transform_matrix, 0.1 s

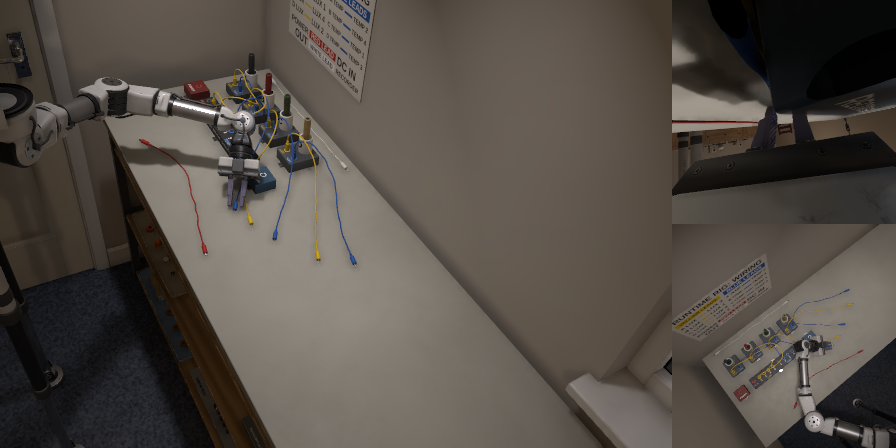R 731 -101 865, -39 -66 -64, 86 -51 0, 22. Base. Camera 228 -1294 2047, 42 59 -69, 86 -49 10
matrix: 0.333 0.858 -0.391 0.731 0.550 -0.514 -0.658 -0.101 -0.765 0.004 -0.643 0.865; gripper: 0.022
base: 0.000 0.000 0.000

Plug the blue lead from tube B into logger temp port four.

matrix: 0.334 0.858 -0.390 0.731 0.552 -0.514 -0.657 -0.101 -0.764 0.004 -0.645 0.864; gripper: 0.000
